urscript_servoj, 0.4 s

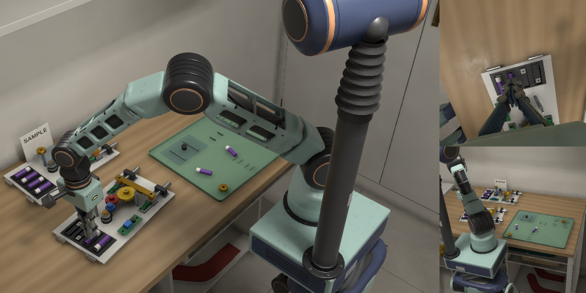R joints -49 48 -16 86 16 47 -69, 473 352 45, 1 0 -100, 99 13 1, 0. Torso joints 365. Base. Camera -357 794 1068, 50 -58 -64, -75 -66 0
servoj([-0.8605, 0.8387, -0.2774, 1.5092, 0.2727, 0.8258, -1.2106])
rq_move(255)
set_torso([0.365])
set_base([0.000, 0.000, 0.0000])

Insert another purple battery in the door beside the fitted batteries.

servoj([-0.8655, 0.8157, -0.2849, 1.5022, 0.2585, 0.8632, -1.2002])
rq_move(181)
set_base([0.000, 0.000, -0.0001])
